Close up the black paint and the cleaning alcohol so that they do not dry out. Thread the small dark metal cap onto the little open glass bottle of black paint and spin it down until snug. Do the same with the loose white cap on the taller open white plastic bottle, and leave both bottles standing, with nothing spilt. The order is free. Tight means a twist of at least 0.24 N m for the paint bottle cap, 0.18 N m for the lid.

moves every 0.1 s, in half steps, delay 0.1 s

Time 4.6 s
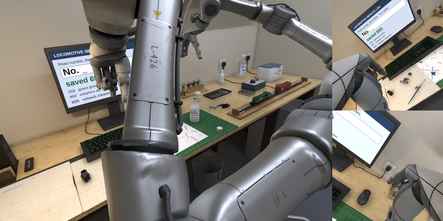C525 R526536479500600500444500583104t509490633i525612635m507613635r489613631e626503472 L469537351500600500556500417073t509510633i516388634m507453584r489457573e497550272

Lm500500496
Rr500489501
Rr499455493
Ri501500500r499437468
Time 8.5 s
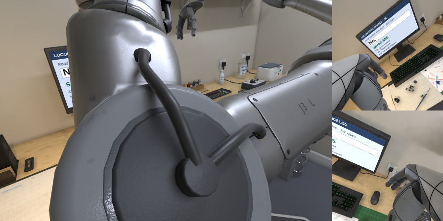C525 R519514467487595472459521589079t511504634i526599636m506600635r489543572e620480474 L464520360501600500556499417051t511496634i516405635m507453580r489457572e497522271

R460566433445534522500t502510500i500490500m500489500 L479588549502502501500t502491493i500510490
R461566432445534522500t502511500i500490500m500489500 L479590552t502490490i500510491e499498502
R462564433445534522500t502510500i500489500m500489500 L478590553t502490491i500509494e496490505
R462566433446532520500t502510500i500489500m500489500 L477592552t502490494i500504498e494486508
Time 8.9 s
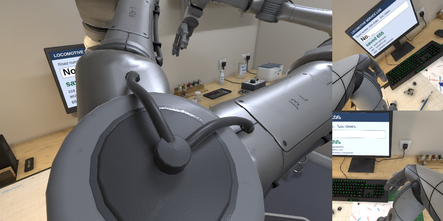C525 R510526453467578446474547584056t513515634i526588636m506588635r489543572e617492477 L460536370501600499555499416033t514485626i516417625m507453580r489457572e497522271

R464568431446532520500t500502500i500498500m500498500r500500499 L476590550503502502500i500503500
R461572427445534522500t501513498i499493499m500493498r500500497 L477586548t499502503i500503499
R465576425445534522500t500499500i500498500m500498500r501500500 L483588550t499496503i502511497m500500497r500500497
R471580424446534523500t500501500i500497500m500497500 L485592551t499504500i500501500m500499500r501500500
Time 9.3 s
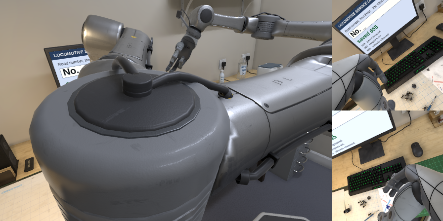C525 R500539438443547433484574565037t515525633i525579635m506579634r489543570e615510479 L454556381501600499554499416025t515480624i517423623m507453580r489457571e495518274

R475580425447532521500t500507499i500495499m500496499r500501500 L487596548t501499497m500500501e474506543
R477578426450530521500t500499500i501500500m501500500r499500500 L489596546503502502500r500500502e471572540
R474580424450532521500i500501500 L490598547t501498499
R472582420447534521500t499495501m500502501r500500501 L491600550t501495499i501505499m500500499r500500499
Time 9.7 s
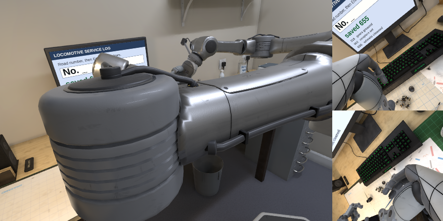C525 R492557421421508439484593533036t514525633i526577635m507577635r489543571e614537476 L451579392501600499553499415024t515478622i517423624m507453581r489457572e488525285

R473586416446534520500e485632442 L492600551t501488498i502512496m500500497r500500497
R474584417446532520500e488648422 L494598552502502501500t500499500i500501500m500500499r500500499
R475576420450530521500 L493590550i499495501m500500501r500500501
R476568428455528517500 L494582542t499505501
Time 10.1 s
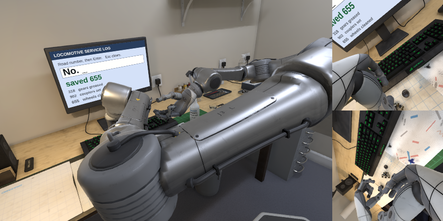C525 R486571407411480458476597504038t514523634i525578635m507578635r489544572e612559467 L449598401501600500552499415015t516472621i518429622m507453579r489457570e486542293

R482552443466524512500 L495562531500500503500
R489536460477518508500e501570424 L496542522
R497516480488510506500e499528464 L501518513
Re497506488 L502506504
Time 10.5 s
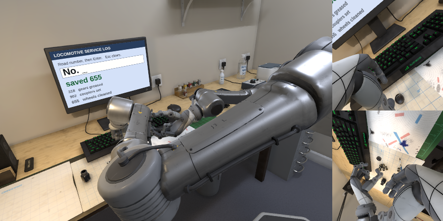C525 R482581397409466478468594486038t514523634i525578635m507578635r489544572e613582447 L447610407501600500552499415021t515476622i517423623m507453580r489457571e487554301

R503500500
hold
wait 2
R504496498 L503496500
L506494499
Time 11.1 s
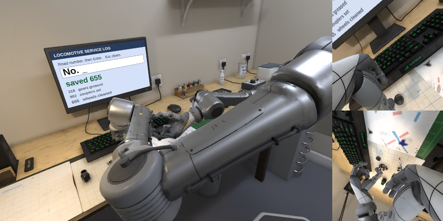C525 R482581397409465479467593486038t514523634i525578635m507578635r489544572e613583446 L447610407500600500552500415022t515476622i517423623m507453580r489457571e487555301

R504496498
hold
hold
hold
L502510497
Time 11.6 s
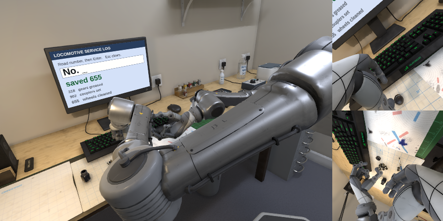C525 R482581397409465479467593486038t514523634i525578635m507578635r489544572e613583445 L447610407500600500552500415022t515476622i517423623m507453580r489457571e487555301

L504522495
L505538494
L505546494
L504542495
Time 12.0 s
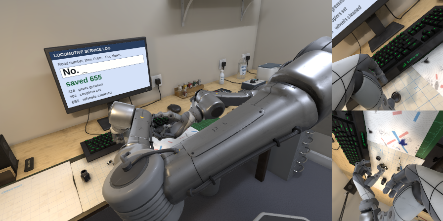C525 R482581397409465479467593486038t514523634i525578635m507578635r489544572e613583445 L448616406500600500552500415022t515476622i517423623m507453580r489457571e489559301

L502532497
L504518498
L504510501
L503504500
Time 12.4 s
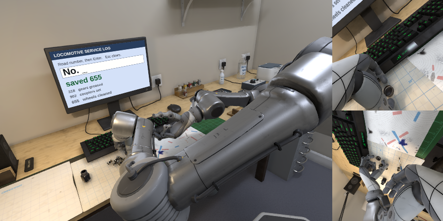C525 R482581397409465479467593486038t514523634i525578635m507578635r489544572e613583445 L448622406500600500552500415021t515476622i517423623m507453580r489457571e490562301

Li500499501
R503498500
hold
hold
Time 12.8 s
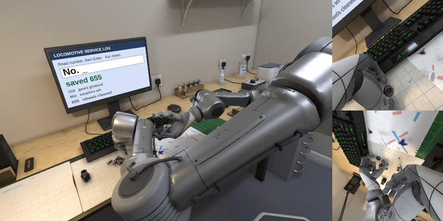C525 R482581396409465479467593486038t514523634i525578635m507578635r489544572e613583445 L448622406500600500552500415022t515476622i517424623m507453580r489457571e490562301

hold
L503502500i500498502
L503500500
hold
L504500498i499497502
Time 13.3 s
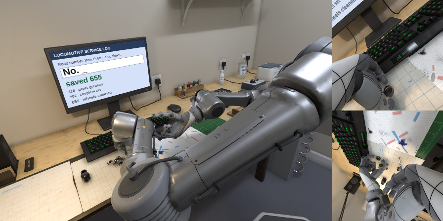C525 R482581397409465479467593486038t514523634i525578635m507578635r489544572e613583445 L448622406500600500552500415021t515476622i517424623m507453580r489457571e490562301

hold
hold
hold
Lt500497500i500503500
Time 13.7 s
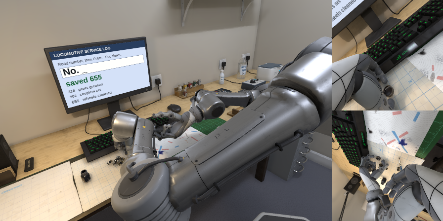C525 R482581396409465479467593486038t514523634i525578635m507578635r489544572e613583445 L448622406500600500552500415022t515476622i517423624m507453580r489457571e490562301

Lt501495500i501505500
Li501505500
Lt501495500i501505500
Lt501496500i501505500
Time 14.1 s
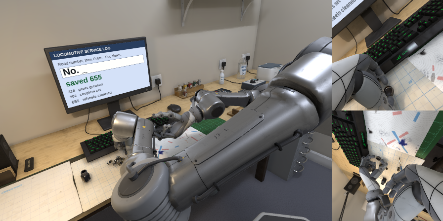C525 R482581397409465479467593486038t514523634i525578635m507578635r489544572e613583445 L448622406500600500552500415015t516471622i518427624m507453580r489457571e490562301

Lt500496500i500505500
R503498500 Lt501496500i500505500
Lt500500501i499500500
Lt500497499i500502499m500500499r500500499
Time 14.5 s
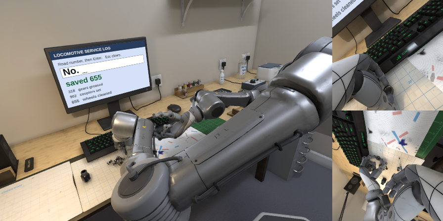C525 R482581397409465479467593486038t514523634i525578635m507578635r489544572e613583445 L448622406500600500552500415010t517468623i518430624m507453580r489457571e490562301

Lt500496498i501504498m500500496r500500497
hold
Lt500496499i501505499m500500496r500500497
Lt500496499m500500497r500500497
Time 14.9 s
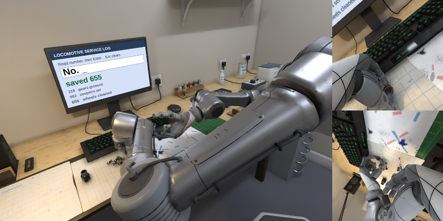C525 R482581397409465479467593486038t514523634i525578635m507578635r489544572e613583445 L448622406500600500552500415009t517467621i518431623m507453576r489457569e490562301

Lt500496499m500500497r500500497
Lt500496499m500500497r500500497
L503492500t500496499m500500497r500499497
L503480500
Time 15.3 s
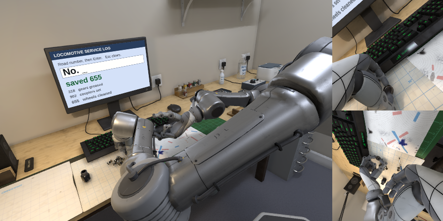C525 R482581397409465479467593486038t514523634i525578635m507578635r489544572e613583446 L448622406500600500552500415009t517467622i518431623m507453572r489456564e490562301

L503458500501502498500t500496499m500499498r500499498
L505434496503502492500
L510422490506504482500t500496500r500499499
L515424483512506467500
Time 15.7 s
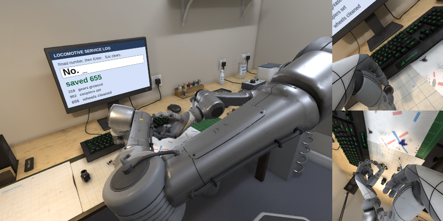C525 R482581397409465479467593486038t514523634i525578635m507578635r489544572e613583446 L448613406504600501551499414009t517467622i518431623m507452570r489455563e488557300

R500496497 L519428477517508453500
R491494496e482482504 L522432474518510444500
R480490493e470466508 L526432472522512439500
R470486493e460452508 L527432473523512435500
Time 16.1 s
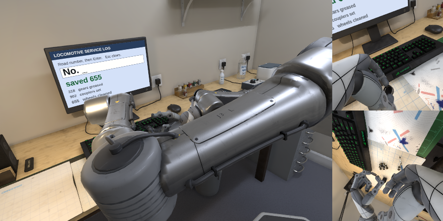C525 R480580396409465479467593486038t514523634i525578635m507578635r489544572e610580446 L454597401541590513543493410009t517467623i518432623m507452570r489455562e486542294

R469484492e459450505 L530430472523512435500
R476486492e466458502 L530434475524514436500
R488492496 L530440475522514439500
R498494499 L528444476520512443500t500495498m500500499
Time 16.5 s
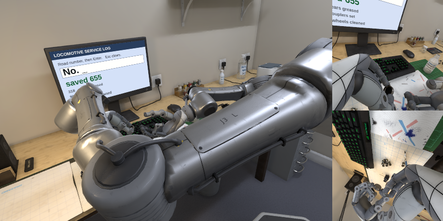C525 R474578395409465479467593486038t514523634i525578635m507578635r489544572e604573447 L462583396577561521532493406009t517467623i518432623m507452570r489455562e487546294

R503496500 L524452480517510450500
L518466486512508464500
L511480491508506479500
hold
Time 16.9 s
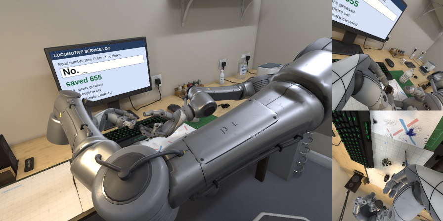C525 R474577395409465479467593486038t514523634i525578635m507578635r489544572e604573447 L465575393590538521526494404009t517467622i518431623m507452569r489455562e488550296

R503498500
hold
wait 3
L506498499
hold
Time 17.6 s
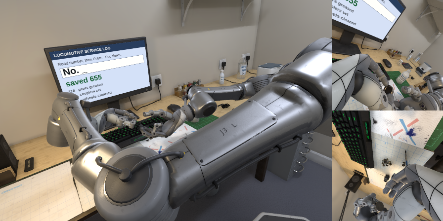C525 R474578395409465479467593486038t514523634i525578635m507578635r489544572e604573447 L466574393591535521525494403009t517467622i518431623m507452569r489455562e488552296

hold
hold
R498496499
R494496498e483476503
R486492495e476466502
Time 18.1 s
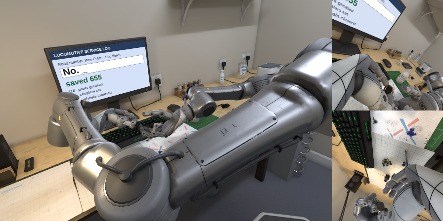C525 R473577395409465479467593486038t514523634i525578635m507578635r489544572e604572447 L466574393591535521525494403009t517467622i518431623m507452569r489455562e488552296

R483490493e472464497
R480490493e470464493
R480490493e473464493
R486492495e476468495
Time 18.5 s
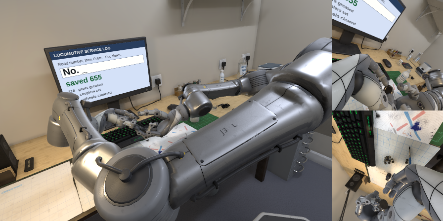C525 R469576394409465479467593486038t514523634i525578635m507578635r489544572e599566447 L466574393591535521525494403009t517467622i518431623m507452569r489455562e488552296

R492494497e482474497
Re488482499
hold
hold
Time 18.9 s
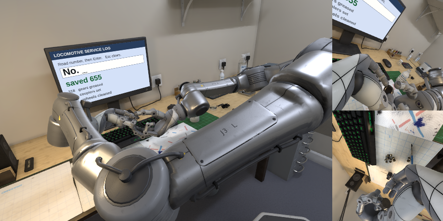C525 R467575393409465479467593486038t514523634i525578635m507578635r489544572e596562446 L466574393591535521525494403009t517467622i518431623m507452569r489455562e488552296

hold
Rt501504500i500497500m500497500
Rt501505500i500496500m500496500 Lt499496499
Rt501505500i500496500m500496500
Rt501504500i500496500m500496500
Rt501504500i500496500m500496500
